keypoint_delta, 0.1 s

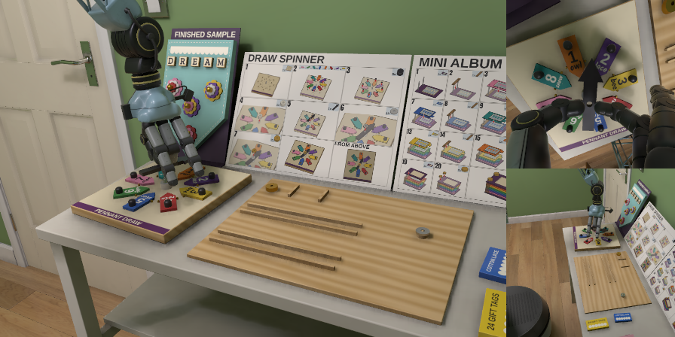R -232 413 1000, 6 100 -6, 56 -8 -82, 14, tips 0 -22 158, 30 108 170, 0 16 160, -30 105 171. Camera 495, -3 40 92, 100 8 0

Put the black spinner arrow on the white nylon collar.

R498503502506499487489502509t500503499i500500500m500496498r500500500
